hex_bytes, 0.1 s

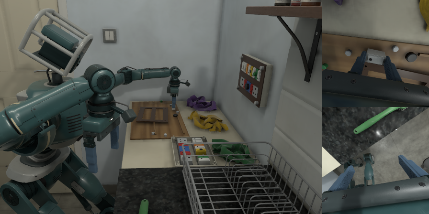R -142 368 595, 0 100 0, -28 0 -96, 110. L 91 569 1532, -1 100 0, -2 0 -100, 43. Base. Camera 617, 1 36 93, 100 -2 0

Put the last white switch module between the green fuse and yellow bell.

80080080080080080000081182F73B8018037E3B1A800800800
